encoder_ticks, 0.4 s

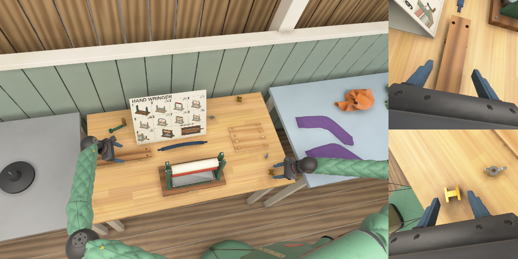R joints 85 76 -121 131 -114 32 -5, 521 -286 33, 23 48 -85, 90 -43 0, 58. L joints 76 61 -95 69 -52 72 -98, 825 545 66, -4 -59 -80, -100 6 0, 82. Torso joints 686. Base. Camera 222 437 1462, 42 -21 -89, -27 -96 10
3010,2918,673,3544,749,2417,1991,58,2914,2746,962,2837,1461,2864,933,82,686,0,0,2048

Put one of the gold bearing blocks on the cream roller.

2999,2911,674,3538,735,2411,2002,58,2914,2746,962,2837,1461,2864,933,82,686,0,0,2048
